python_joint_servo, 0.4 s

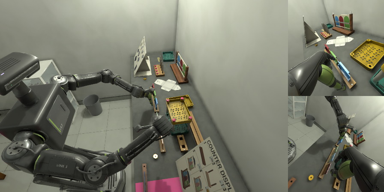R joints 80 18 -57 51 95 -89 -60, 595 -86 243, 0 -1 -100, -1 100 -1, 13, tips 15 27 125, 15 67 126, 7 43 74, -10 40 66, -21 39 59. L joints 68 37 -79 83 29 -90 128, 622 290 106, 36 -7 -93, -26 -97 -3, 62, tips 15 6 125, 15 -99 126, 6 -43 74, -10 -40 66, -22 -40 59. Torso joints 448. Base. Camera 548 -514 925, 1 72 -69, 99 -9 -8
right.servo_j([1.404, 0.309, -0.990, 0.890, 1.658, -1.550, -1.042])
right.gripper.move(0.013)
right.move_thumb(0.015, 0.027, 0.125)
right.move_index(0.015, 0.067, 0.126)
right.move_middle(0.007, 0.043, 0.074)
right.move_ring(-0.010, 0.040, 0.066)
right.move_little(-0.021, 0.039, 0.059)
left.servo_j([1.182, 0.650, -1.372, 1.445, 0.508, -1.563, 2.242])
left.gripper.move(0.062)
left.move_thumb(0.015, 0.006, 0.125)
left.move_index(0.015, -0.099, 0.126)
left.move_middle(0.006, -0.043, 0.074)
left.move_ring(-0.010, -0.040, 0.066)
left.move_little(-0.022, -0.040, 0.059)
torso.move(0.448)
base.move(0.000, 0.000, 0.000)

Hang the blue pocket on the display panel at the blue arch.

right.servo_j([1.404, 0.310, -0.990, 0.891, 1.658, -1.549, -1.041])
right.gripper.move(0.012)
right.move_middle(0.007, 0.043, 0.073)
right.move_ring(-0.010, 0.040, 0.065)
right.move_little(-0.020, 0.039, 0.059)
left.servo_j([1.153, 0.571, -1.328, 1.366, 0.491, -1.684, 2.421])
left.move_middle(0.006, -0.044, 0.074)
left.move_ring(-0.010, -0.040, 0.065)
